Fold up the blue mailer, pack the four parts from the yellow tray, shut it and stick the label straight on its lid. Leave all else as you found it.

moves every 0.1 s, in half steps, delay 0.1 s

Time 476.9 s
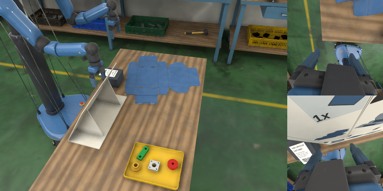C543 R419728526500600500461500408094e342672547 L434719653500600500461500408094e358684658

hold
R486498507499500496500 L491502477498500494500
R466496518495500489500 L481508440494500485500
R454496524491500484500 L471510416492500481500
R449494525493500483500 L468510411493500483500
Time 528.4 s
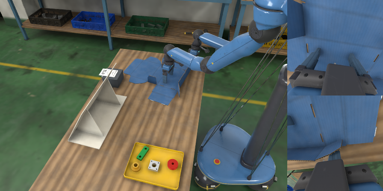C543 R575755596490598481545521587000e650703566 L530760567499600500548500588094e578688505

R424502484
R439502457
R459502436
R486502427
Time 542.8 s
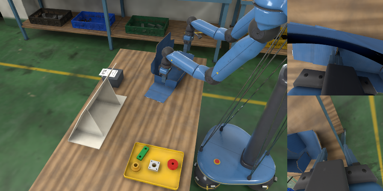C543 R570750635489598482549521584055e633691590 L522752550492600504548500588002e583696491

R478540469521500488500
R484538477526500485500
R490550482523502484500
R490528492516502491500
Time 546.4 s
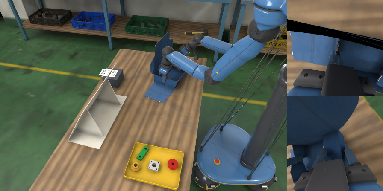C543 R545744597442580511549524584057e653704561 L522752550493600504548500588002e583696492

R499532498528500481500
R500542500526500482489
R501558502517498486500
R502574503506500488467
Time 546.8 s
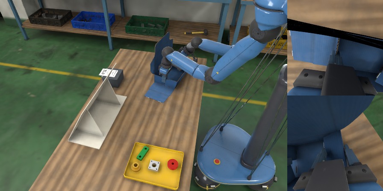C543 R545745596448581527550504587059e651704560 L522752550493600504548500588002e582696492

R507576510
R492508506499500498500 L492508506499500498500 B500500500
R491506504499500498514
hold
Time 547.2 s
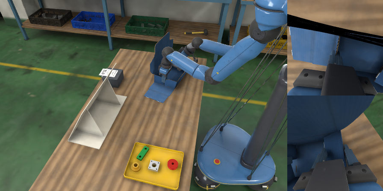C543 R544744597445579526549506587050e652704560 L521752550492600505548500588003e582696492

R500516500504500492511
hold
hold
R498510504
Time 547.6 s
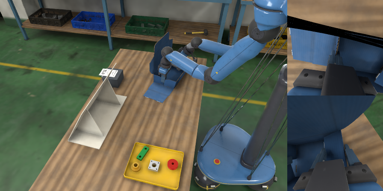C543 R544745597446580526549504587067e652704560 L520752550492600504548500588002e582696492

hold
hold
hold
L502508499499502498515
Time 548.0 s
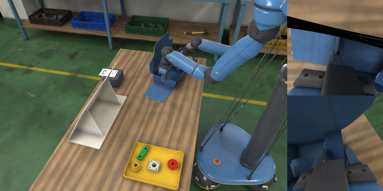C543 R544745597446580527549504587060e651704560 L520752551492600505548500588002e582696492

L502508499499502498514
hold
hold
L498500501
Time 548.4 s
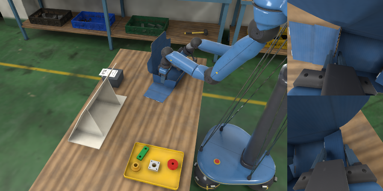C543 R544745597447580527549503587060e651704560 L521753550493600504548500588017e582696492

L495470503
L491440504499500498500
L496428491494504492500
L504436478490512485518
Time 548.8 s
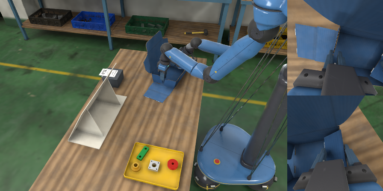C543 R543746597447580527549503587060e651704560 L520744551494600504549500587016e581695493

L505460482492544488500
L503486493497582495536
L500500500499600498500
L498502501500602500534
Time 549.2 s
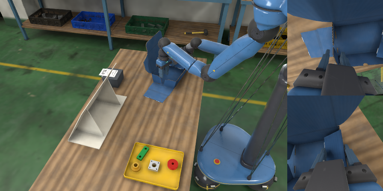C543 R543746597447580527549503587060e651704560 L521737548501600500581500559043e578693494

L500500500500602500500
L500500500500602500523
L500500500501604502500
L500500500501598502500
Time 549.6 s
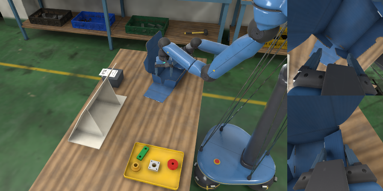C543 R543746597447580527549503587059e651704560 L520737548500600500599500485088e578693495

L500502500500564500500
hold
hold
hold
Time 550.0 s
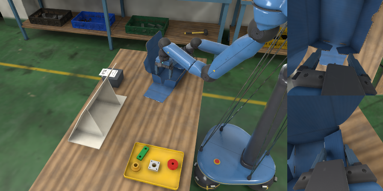C543 R543746597447580527549503587059e651704560 L520737548500600500586500449087e578693494

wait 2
L503498501
L506496501
L503496501
hold
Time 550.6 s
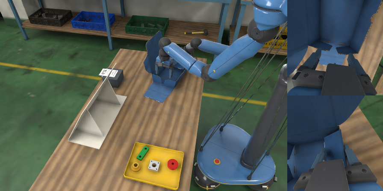C543 R543746597447580527549503587059e651704560 L521737548500600500586500449087e578694494

hold
R502500503486500505497 L497510499
R505494504472502512500 L497520499
R503490505467502513500 L497524499
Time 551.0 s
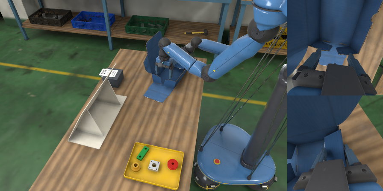C543 R544746597445581521549511586059e652704560 L521738548500600500586500449087e578694494

R503490505469500512500 L497522499500500500490
R502492503481500508500 L499516498
L501512497500500500479
L501514497
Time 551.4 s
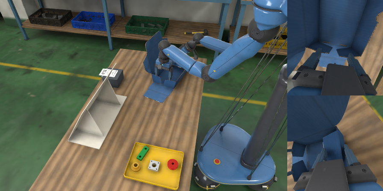C543 R545744598439579507548529583057e653704562 L520741548499600500586501449083e578694494

L499514498499500498483
L500514500
L502514499
L502518499
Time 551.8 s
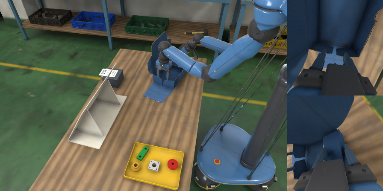C543 R545744598439579507548529583057e653704562 L520743548499600500586501449057e579694494

L502522499
hold
hold
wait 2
R497504502
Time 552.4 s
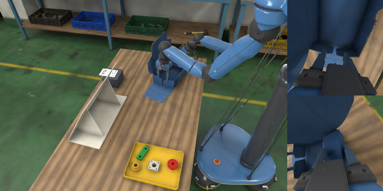C543 R545743598439579508548529583057e653704562 L520743548499600500586501449056e579694494

hold
hold
hold
R498510501508500494500
R497516499518500488500
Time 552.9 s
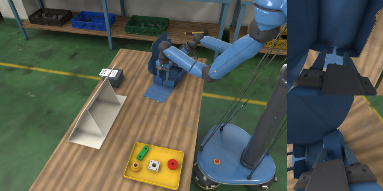C543 R545744598439579507548529583057e653704562 L520743548499600500586501449056e579694494

R495520496521500485500
R495522496523502487500
R496526498523500487500
R497528499520500486497
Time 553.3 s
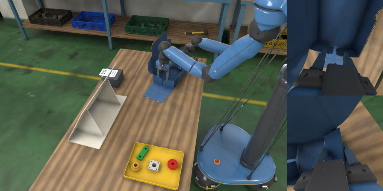C543 R545747597446582520551512585057e651704561 L520743548499600500586501449056e579694494

R498520501512500492500
R498510501505500497509
hold
hold
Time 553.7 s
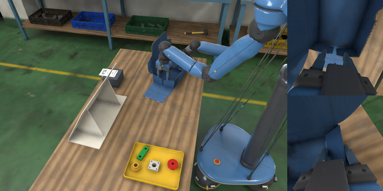C543 R545751597451582529551500586055e650704560 L520743548499600500586501449056e579694494

R496502501
hold
hold
hold
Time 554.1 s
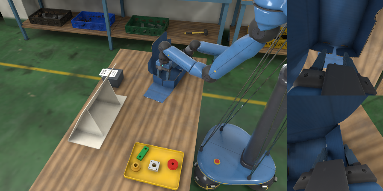C543 R545751597451583529551500586057e650704560 L520743548499600500586501449056e579694494

R497516502499500498490
R498528504499500498490
R502524511500500500469
R506512515500500500460
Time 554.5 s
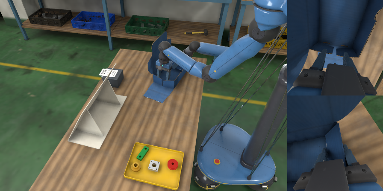C543 R545754598452583529551500586046e650703560 L520743548499600500586501449056e579694494

R508506519503500498500
R509506523509500496500
R504506517509500496490
R502504511505500497492
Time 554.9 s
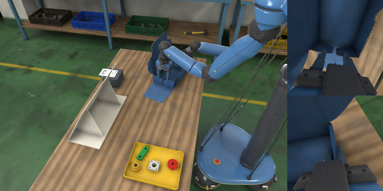C543 R547755601453583530550497586016e651704560 L520743548499600500586501449056e579694494

R501504509503502498492
R501504509503502498492
hold
hold
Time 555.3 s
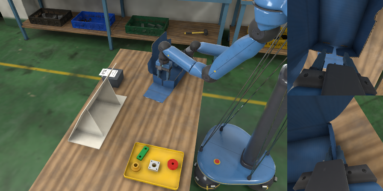C543 R547755601453583530551497586014e651704560 L520743548499600500586501449057e579694494

hold
hold
hold
hold
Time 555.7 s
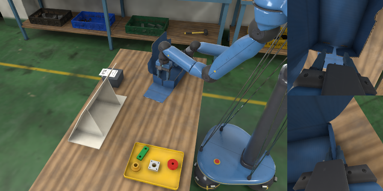C543 R547755601453583530551497586014e651704560 L520743548499600500586501449057e579694494

hold
hold
L502520499
hold
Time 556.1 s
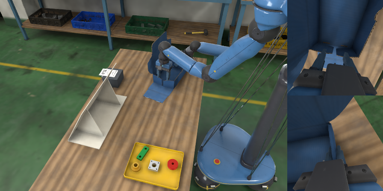C543 R547755602453583530550497586013e651704560 L520743548499600500586501449057e579694494

hold
R500514507
R500524507
R502534506
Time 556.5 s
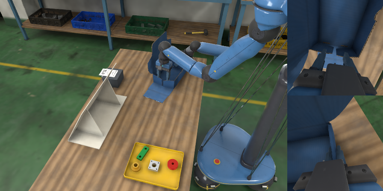C543 R547755602453583530550497586013e651704561 L520743548499600500586501449057e579694494

R502544506505502497514
R503546508505502497504
hold
hold
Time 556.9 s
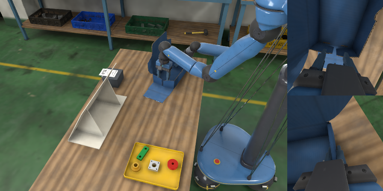C543 R547756602453583531551497586014e650703561 L520743548498600501586502449057e578693494

R503538508505500497507
R500534507509500499500
R500534507513500498507
R500534507513500498500
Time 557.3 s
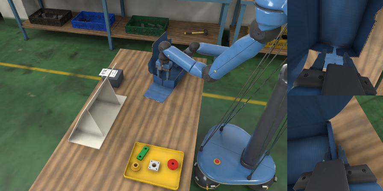C543 R548757602456584532550493586025e649703561 L520743548499600500586501449056e578694494

R499534506513502498500
hold
hold
R496534505508502504500
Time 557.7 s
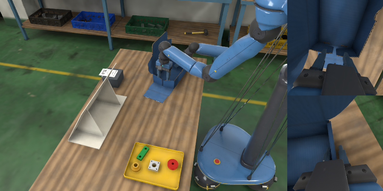C543 R548757603459584535550488586025e648703561 L520743548499600500586501449056e578694494

L502514499
L502486499
L500458500499492498500
L495460503500454500500
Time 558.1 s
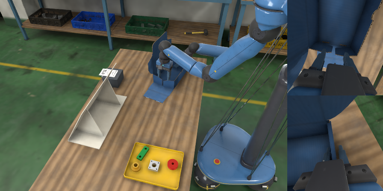C543 R548757603459584536549488586025e649703561 L521740547499600500586500450058e579694494

L495486503501414497500
L493502505501394497500
R497534502 L490504500500398500500
L476504475501424502500
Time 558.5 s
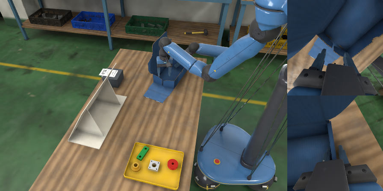C543 R548757603458584536549488586025e648703561 L521736547500600500599500511058e578693494

L462506448503452501500
L455506434504466502500
L452506434502468503497
L453508435502468503497
